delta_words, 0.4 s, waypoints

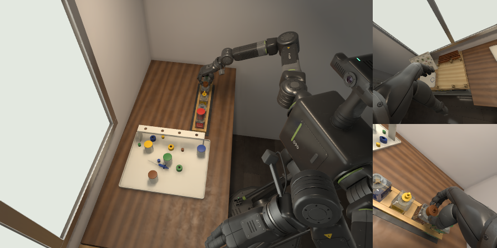R 114 1025 1106, 0 100 1, -99 0 17, 24, tips 14 26 125, 25 64 126, 7 65 126, -10 40 58, -21 40 53. L 106 593 140, 0 100 0, 96 0 28, 96, tips 15 12 123, 21 -106 124, 4 -106 125, -13 -107 122, -28 -104 102. Base. Camera 1154, 0 79 61, 100 0 0

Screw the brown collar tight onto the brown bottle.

R left 1 down 1 near 1 cw 29 close 15t503519495i497490497m500492497r500501498l500501499 L right 0 tipaway 0 B500500500
